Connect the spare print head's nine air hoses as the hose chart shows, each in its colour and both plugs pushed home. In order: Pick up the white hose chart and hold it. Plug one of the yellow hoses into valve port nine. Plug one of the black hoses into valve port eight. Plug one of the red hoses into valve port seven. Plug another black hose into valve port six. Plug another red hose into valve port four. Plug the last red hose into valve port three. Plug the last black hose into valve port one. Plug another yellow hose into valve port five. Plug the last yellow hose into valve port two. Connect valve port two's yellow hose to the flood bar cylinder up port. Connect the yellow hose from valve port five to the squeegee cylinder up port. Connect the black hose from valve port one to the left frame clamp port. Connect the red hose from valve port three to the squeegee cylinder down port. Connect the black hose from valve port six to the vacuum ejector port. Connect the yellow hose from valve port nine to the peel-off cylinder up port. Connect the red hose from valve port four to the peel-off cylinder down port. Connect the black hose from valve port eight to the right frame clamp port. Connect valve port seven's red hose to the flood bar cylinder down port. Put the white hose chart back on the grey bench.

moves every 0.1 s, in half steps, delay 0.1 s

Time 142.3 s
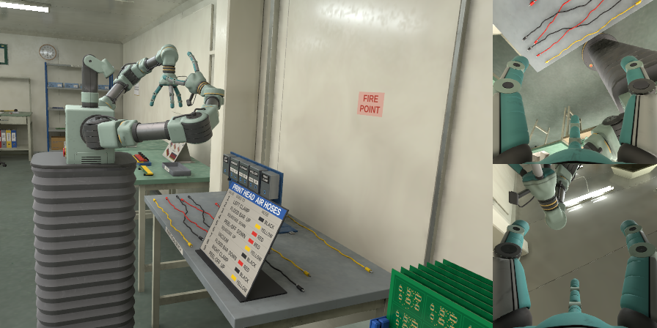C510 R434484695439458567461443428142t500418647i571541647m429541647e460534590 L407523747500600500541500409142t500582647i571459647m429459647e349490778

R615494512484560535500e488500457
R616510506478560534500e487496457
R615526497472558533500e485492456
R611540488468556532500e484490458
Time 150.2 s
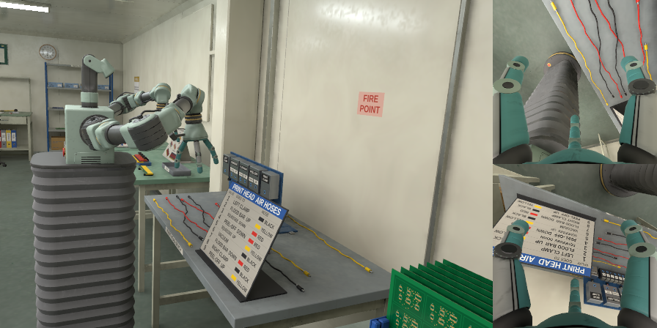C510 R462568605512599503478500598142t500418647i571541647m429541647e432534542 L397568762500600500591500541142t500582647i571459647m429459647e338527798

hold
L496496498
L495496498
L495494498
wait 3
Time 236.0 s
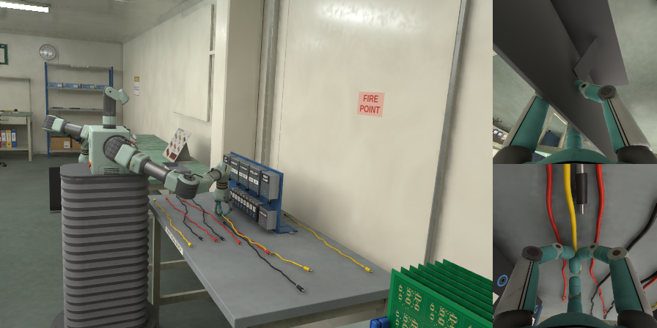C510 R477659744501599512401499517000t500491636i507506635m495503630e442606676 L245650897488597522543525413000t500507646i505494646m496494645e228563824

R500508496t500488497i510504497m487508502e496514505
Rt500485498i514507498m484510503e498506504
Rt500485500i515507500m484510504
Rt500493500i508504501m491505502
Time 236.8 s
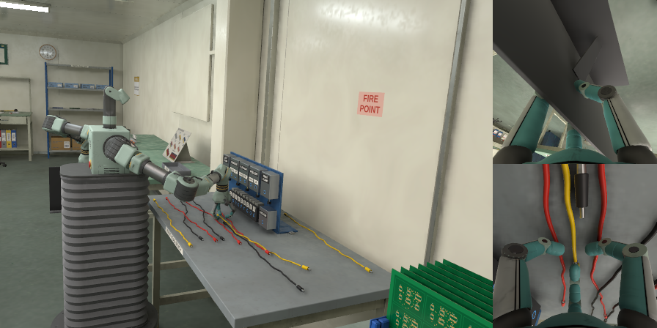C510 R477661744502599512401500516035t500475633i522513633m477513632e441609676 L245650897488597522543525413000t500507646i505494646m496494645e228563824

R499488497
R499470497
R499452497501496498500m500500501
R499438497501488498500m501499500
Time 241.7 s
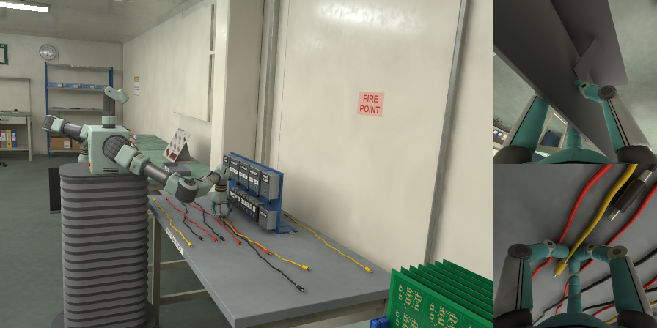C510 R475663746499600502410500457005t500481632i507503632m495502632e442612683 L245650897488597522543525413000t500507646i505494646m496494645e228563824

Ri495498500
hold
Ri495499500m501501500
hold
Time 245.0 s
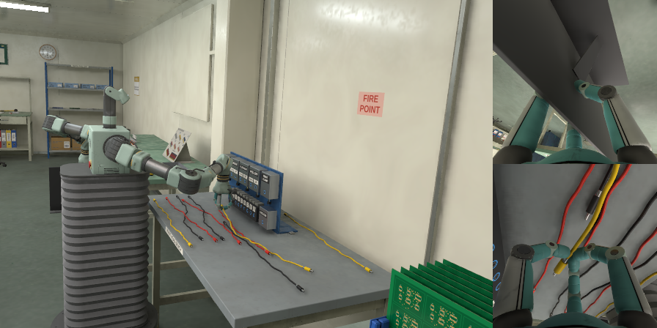C510 R477649740499600502403500477003t500483633i505502633m494502633e445601678 L245650897488597522543525413000t500507646i505494646m496494645e228563824

R510490472500544500500
R510490472500544500500
R510490472500546500500
R511492470500546500500
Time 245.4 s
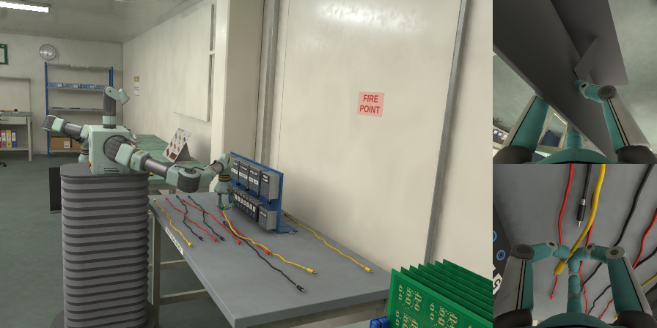C510 R479648736500600503400500503003t500483633i505502633m494502633e444598674 L245650897488597522543525413000t500507646i505494646m496494645e228563824

R510492472500544500500e496494485
R510492472501544498500
R510492472501544498500
R510492472501544498500
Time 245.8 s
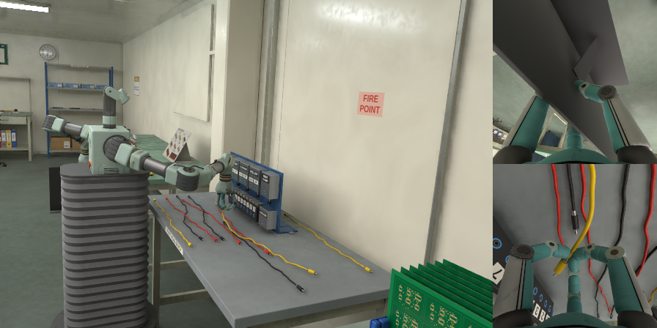C510 R482646731501600502406500533003t500483633i505502633m494502633e443596670 L245650897488597522543525413000t500507646i505494646m496494645e228563824

R512492473502544501500
R513492471500544500500
R514492473500546500500
R514492473500546500500
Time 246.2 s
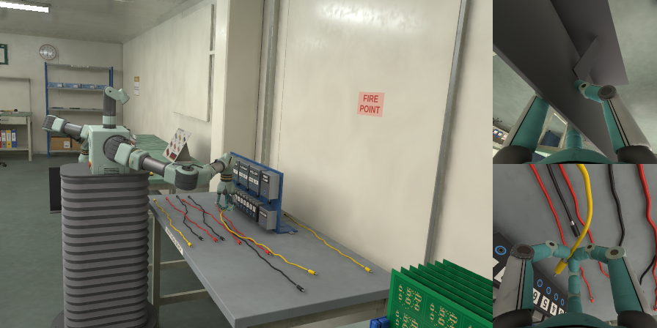C510 R484645727502600502418500557003t500483633i505502633m494502633e443594668 L245650897488597522543525413000t500507646i505494646m496494645e228563824

R516494474500544500500
R518498475500544500500
R521500477501544498500
R527504479501544498500
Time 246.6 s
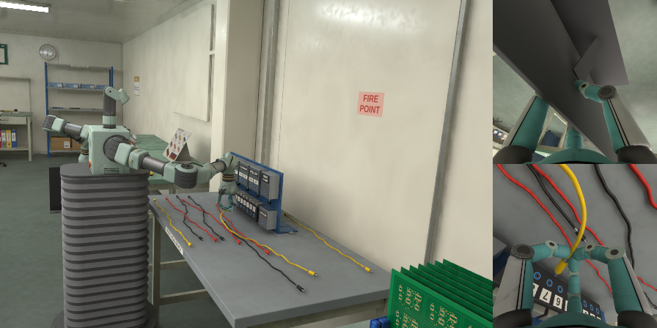C510 R486645723502600501433501574003t500483633i505502633m494502633e443593667 L245650897488597522543525413000t500507646i505494646m496494645e228563824

R533510484501540498500
R541522497500530500500
R549532509500518500500
R548536515
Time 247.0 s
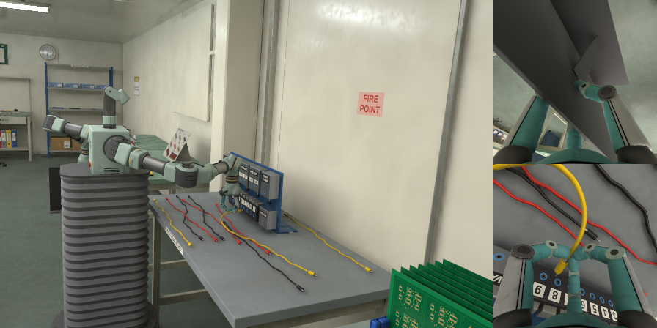C510 R492647721504600501453501588003t500483633i505502633m494502633e443593668 L245650897488597522543525413000t500507646i505494646m496494645e228563824

R544532515
R529520509501502498500t500505497i492496495m509497494
Rt500506497i491496494m510496494
R503502497t500504498i493497496m508497496
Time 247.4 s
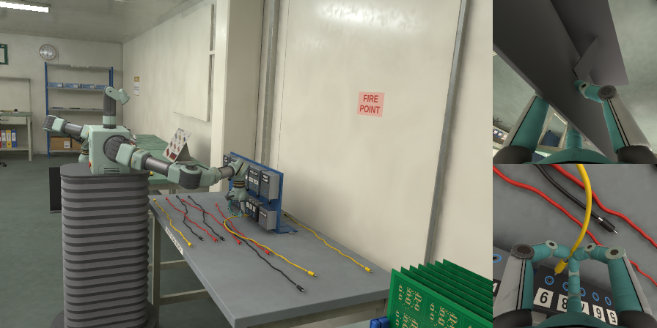C510 R499652724503600501456501590003t500483633i505502633m494502633e446596676 L245650897488597522542525413000t500507646i505494646m496494645e228563824

hold
Rm508497495
hold
R499498497t500505497
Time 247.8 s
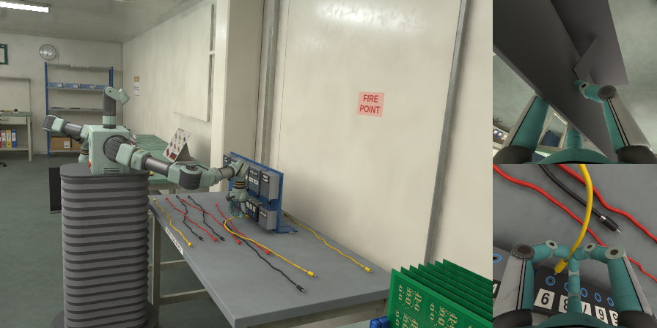C510 R500653724504600501457501590003t500483633i505502633m494501634e446596677 L245650897488597522543525413000t500507646i505494646m496494645e228563824

hold
hold
R505496498
R511494500503498499500
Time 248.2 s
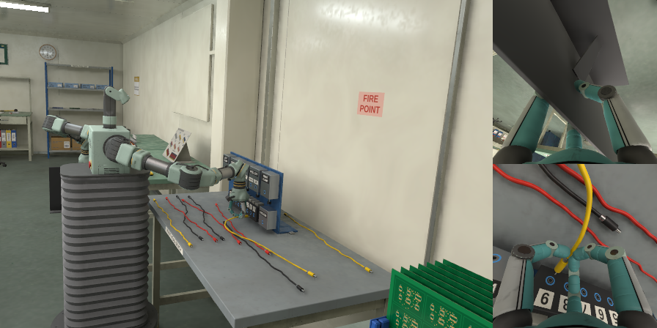C510 R500653724504600501456501590003t500484633i505502633m494501634e446596676 L245650897488597522543525413000t500507646i505494646m496494645e228563824

R515492505503498497500
R515492505
R514494504
R511498500
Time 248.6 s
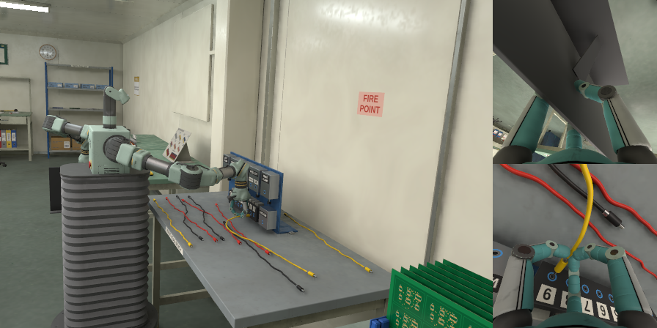C510 R502652725505600502456500590003t500484633i505502633m494501634e446596678 L245650897488597522543525413000t500507646i505494646m496494645e228563824

R510500502
R510502502
R510502502
R508502501
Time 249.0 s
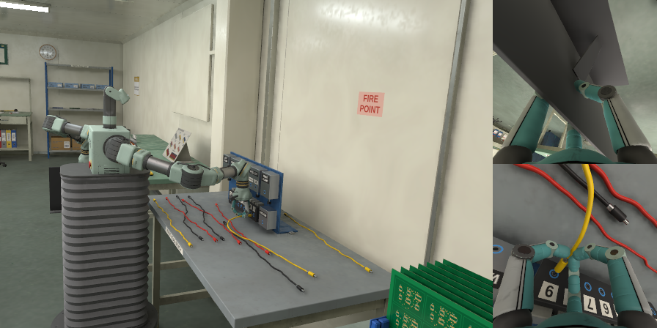C510 R504652726505600502456500590003t500484633i505502633m494501634e447596680 L245650897488597522543525413000t500507646i505494646m496494645e228563824

R506498501
R506496501503500499500
R506496501505500494500i491496495m509496494
R506498501507500485500t500506496i490495493m510496493
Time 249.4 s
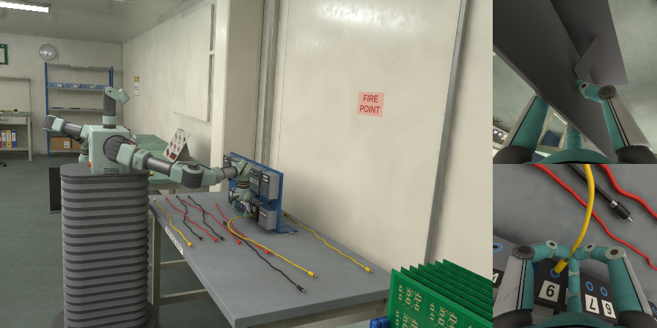C510 R505652727505600503456500590003t500484633i505502633m495501634e447596682 L245650897488597522543525413000t500507646i505494646m496494645e228563824

R506498501508500482500t500507496i489495493m511495492
R507498499509500480500t500508495i488494491m512495491
R504498500508500486500t500509494i487494490m513494489
Ri486493490m514494489
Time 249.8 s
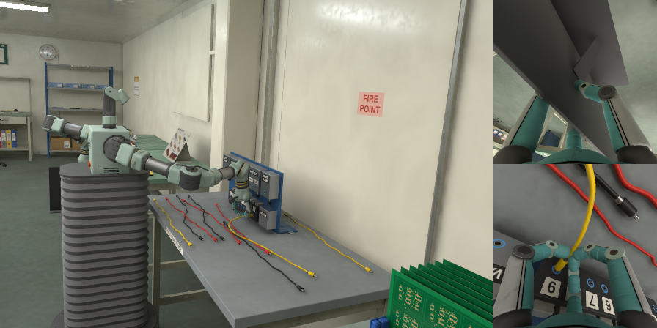C510 R506652727514599506456501590002t500484633i505502633m495501634e445597677 L245650897488597522543525413000t500507646i505494646m496494645e228563824

hold
hold
hold
hold
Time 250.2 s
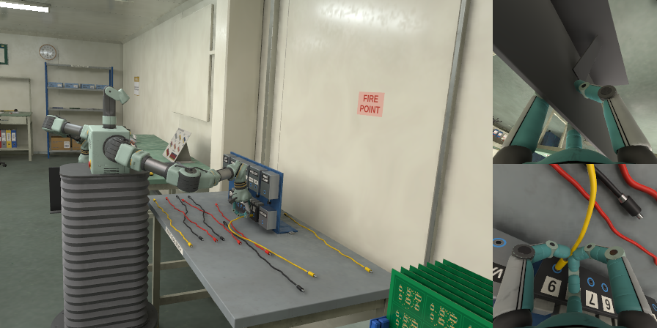C510 R506652727517598508456500590002t500484633i505502633m495501634e445598675 L245650897488597522543525413000t500507646i505494646m496494645e228563824

R503498499507500485500t500514490i481490483m519491482
R504498500512500473500t500519486i476487475m524488474
R505498498516500464500m525488474
R504498500519500463500i475487474
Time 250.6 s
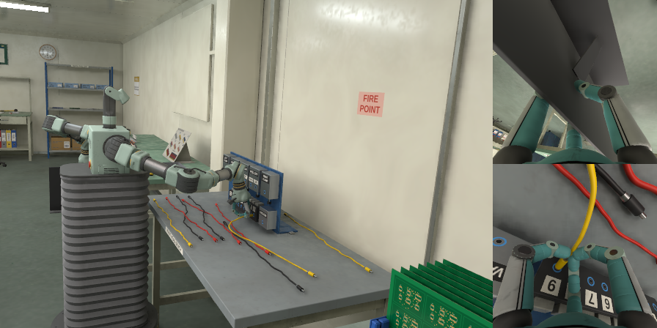C510 R507653727523597510456501590001t500484633i505502633m495501633e443599672 L245650897488597522542525413000t500507646i505494646m496494645e228563824

R507496503515500472500
R509496504
R513496506
R515496507
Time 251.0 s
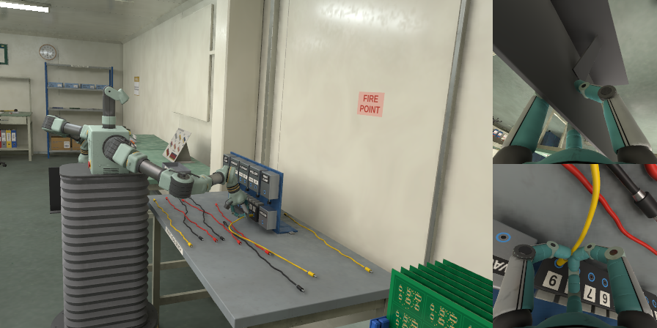C510 R507653728539590518456501590001t500485633i505502633m495501633e439603664 L245650897488597523543525413000t500507646i505494646m496494645e228563824

R516496509t500518486
R517496510
hold
hold
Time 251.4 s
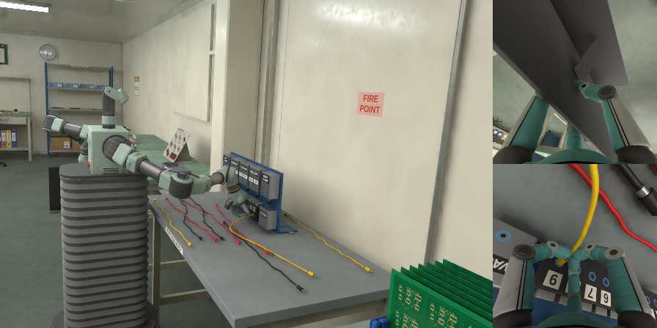C510 R508652728540590518456501590001t500485633i505502633m495501633e439603665 L245650897488597523543525413000t500507646i505494646m496494645e228563825

hold
hold
R506496501i475487475
R503498499t500513490i483491483m517492482
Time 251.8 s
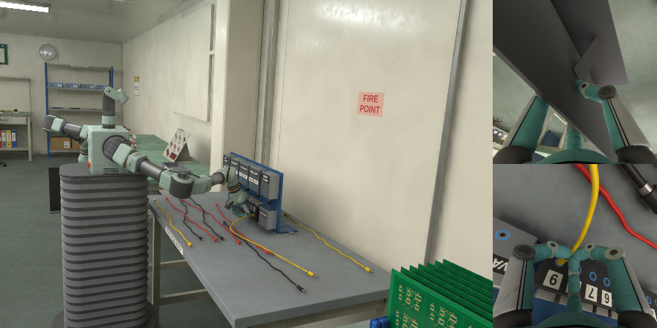C510 R508653728539590518457501590001t500485632i505502633m495501633e439603665 L245650897488597523543525413000t500507646i505494646m496494645e228563825

R501498498t500503496i499500494m501501494
Rt500496500i511507499m489508499
Rt500495501i513508501m487509501
Rt500495502i514508503m488508502
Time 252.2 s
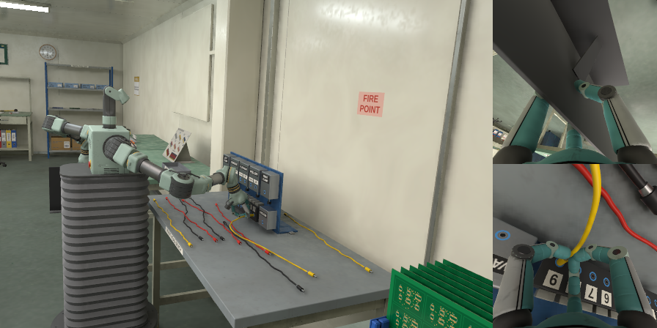C510 R508653728540590518456501590005t500484631i507504630m493503630e439603665 L245650897488597522543525413000t500507646i505494646m496494645e228563824

Rt500496501i506503502m494504501
Ri501501500m499501500
Rt500499500i499499500
Rt500501500
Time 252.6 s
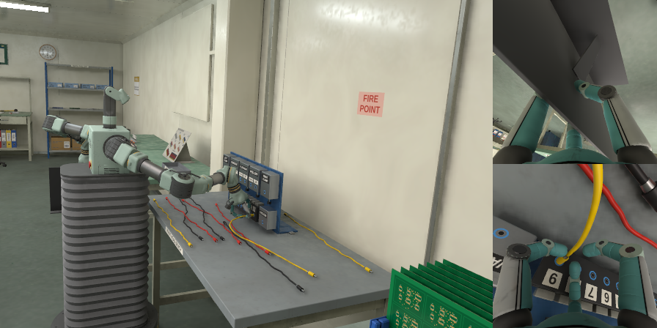C510 R508652729540590519456501590026t500478633i518511633m482510632e439603665 L245650897488597522543525413000t500507646i505494646m496494645e228563824

Rt500502500
R498496495
R491480491
R482462487t500496500i504502500m496502500
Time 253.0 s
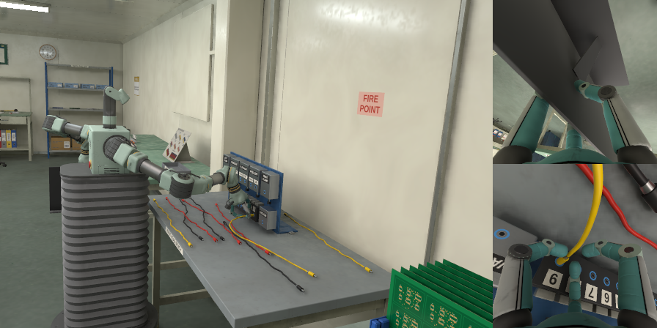C510 R508653729540590519456501590024t500480633i518510633m483510632e439603665 L245650897488597522543525413000t500507646i505494646m496494645e228563824

R464446482498498505500t500495500i504503500m495503500
R446440474495498511500
R432438465493492516500m498501500
R425442462491484520500
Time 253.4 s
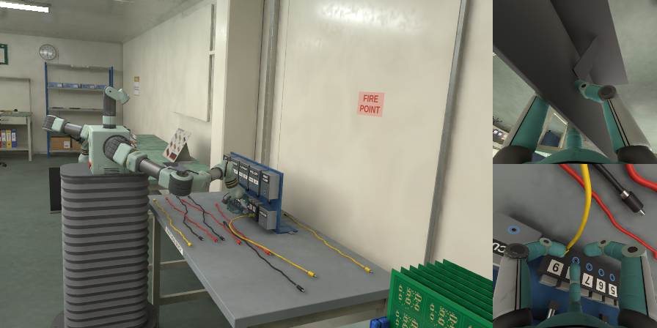C510 R502644726537591517455501590033t500475633i521512633m479512632e438597659 L245650897488597522543525413000t500507646i505494646m496494645e228563824

R436452467492472518500
R452466476493464516500
R469478482494458513500
R480484486494454508500
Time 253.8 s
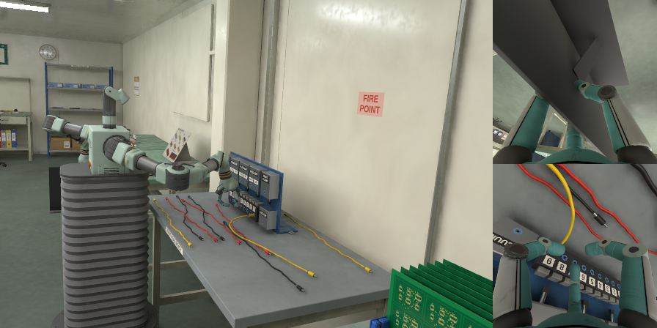C510 R492637721526595517444501583034t500475633i522513633m478512632e436592654 L245650897488597522543525413000t500507646i505494646m496494645e228563824

R485488489495454506500
R488490492495454506500
R490490493495454506500
R492492494496454505500
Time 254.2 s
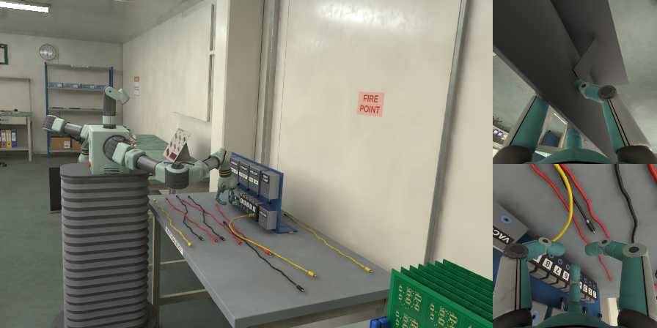C510 R488635720517597519424500565034t500475633i522513633m478512632e436591654 L245650897488597522542525413000t500507646i505494646m496494645e228563824

R492492494495454502500
R494494495495454502500
R494494495495454502500
R495496496495454502500
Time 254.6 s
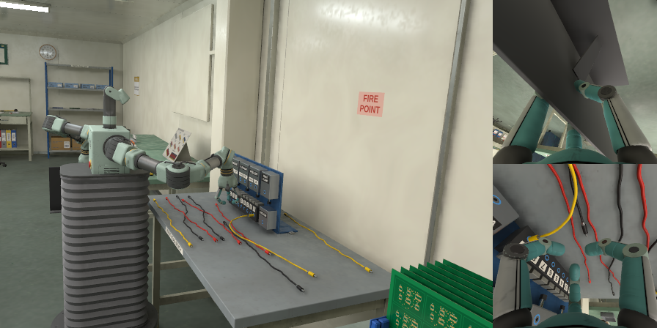C510 R487634719509598520409500541034t500475633i522513633m478512632e437590655 L245650897488597522543525413000t500507646i505494646m496494645e228563824

R495496496495454502500
R495496496495454502500
R495494496496454500500
R495494496496454500500
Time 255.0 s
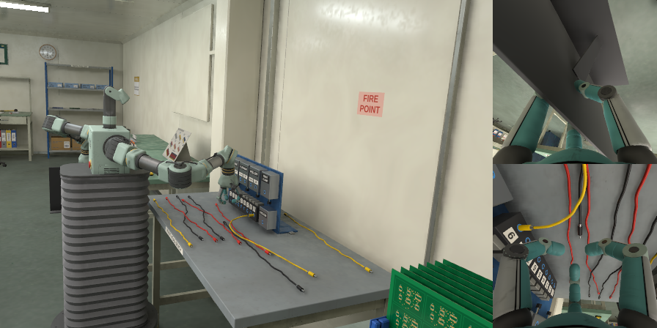C510 R486633719502598518401500515034t500475633i522513633m478512632e438590657 L245650897488597522543525413000t500507646i505494646m496494645e228563824

R495494496496454500500
R495494496496456500500
R495494496494456499500
R495496496495458498500
